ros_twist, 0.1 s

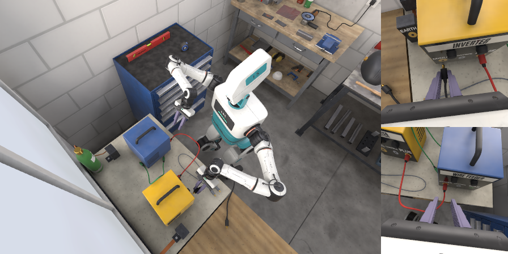R 410 -109 167, 39 11 -91, 27 -96 0, 39. L 485 287 77, 41 8 -91, 20 -98 0, 19. Base. Camera 695 472 1314, -27 -41 -87, -87 49 4

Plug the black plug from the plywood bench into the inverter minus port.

right_twist: {linear: {x: 0.000, y: 0.000, z: 0.000}, angular: {x: 0.00, y: 0.00, z: 0.00}}
right_gripper: {position: 0.039}
left_twist: {linear: {x: -0.001, y: -0.001, z: -0.064}, angular: {x: 0.00, y: 0.00, z: 0.00}}
left_gripper: {position: 0.000}
cmd_vel: {linear: {x: 0.000, y: 0.000}, angular: {z: 0.00}}
